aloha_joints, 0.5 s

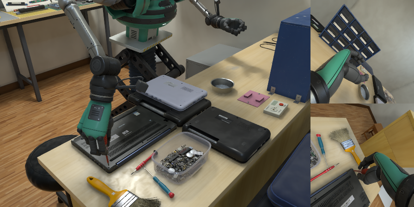R joints 19 112 -50 92 -96 47 -108, 317 -672 92, -15 18 -97, 28 -94 -21, 10, tips 16 33 124, 24 59 125, 6 57 125, -10 44 56, -22 42 50. L joints -66 59 31 137 41 22 95, 363 211 207, 37 -93 -2, -93 -36 -3, 42, tips 15 -18 124, 23 -75 126, 6 -75 125, -10 -40 66, -21 -39 60. Torso joints 228. Base. Camera 764 -1092 584, -47 72 -51, 84 54 -2
[-1.154, 1.023, 0.544, 2.399, 0.716, 0.388, 1.654, 0.44, 0.015, -0.018, 0.124, 0.023, -0.075, 0.126, 0.006, -0.075, 0.125, -0.010, -0.040, 0.066, -0.021, -0.039, 0.060, 0.339, 1.961, -0.878, 1.604, -1.667, 0.824, -1.877, 0.10, 0.016, 0.033, 0.124, 0.024, 0.059, 0.125, 0.006, 0.057, 0.125, -0.010, 0.044, 0.056, -0.022, 0.042, 0.050, 0.228, 0.000, 0.000, 0.000]

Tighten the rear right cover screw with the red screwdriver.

[-1.153, 1.023, 0.544, 2.399, 0.717, 0.387, 1.655, 0.44, 0.015, -0.018, 0.125, 0.023, -0.075, 0.126, 0.006, -0.075, 0.125, -0.010, -0.041, 0.066, -0.021, -0.039, 0.060, 0.468, 1.988, -1.042, 1.594, -1.453, 0.552, -2.612, 0.01, 0.016, 0.050, 0.118, 0.022, 0.051, 0.122, 0.006, 0.051, 0.122, -0.010, 0.044, 0.056, -0.021, 0.042, 0.050, 0.228, 0.000, 0.000, 0.000]
